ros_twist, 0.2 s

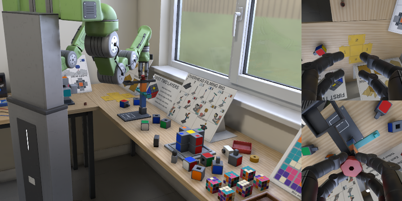R 601 -22 251, 0 0 -100, 85 52 0, 11, tips 20 -14 145, 18 14 145, -18 14 145, -18 -14 145. L 565 328 309, 33 9 -94, 42 88 23, 26, tips 19 21 146, 18 -21 146, -18 -21 147, -18 21 146. Base. Camera -825 -1107 680, 77 56 -31, 59 -81 3

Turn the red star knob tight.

right_twist: {linear: {x: 0.000, y: 0.000, z: 0.000}, angular: {x: -0.01, y: 0.01, z: -1.35}}
right_gripper: {position: 0.000}
right_thumb: {thumb_x: 0.000, thumb_y: 0.000, thumb_z: 0.000}
right_index: {index_x: 0.000, index_y: 0.000, index_z: 0.000}
right_middle: {middle_x: 0.000, middle_y: 0.000, middle_z: 0.000}
right_ring: {ring_x: 0.000, ring_y: 0.000, ring_z: 0.000}
left_twist: {linear: {x: 0.000, y: 0.000, z: 0.000}, angular: {x: 0.00, y: 0.00, z: 0.00}}
left_gripper: {position: 0.026}
left_thumb: {thumb_x: 0.000, thumb_y: 0.000, thumb_z: 0.000}
left_index: {index_x: 0.000, index_y: 0.000, index_z: 0.000}
left_middle: {middle_x: 0.000, middle_y: 0.000, middle_z: 0.000}
left_ring: {ring_x: 0.000, ring_y: 0.000, ring_z: 0.000}
cmd_vel: {linear: {x: 0.000, y: 0.000}, angular: {z: 0.00}}
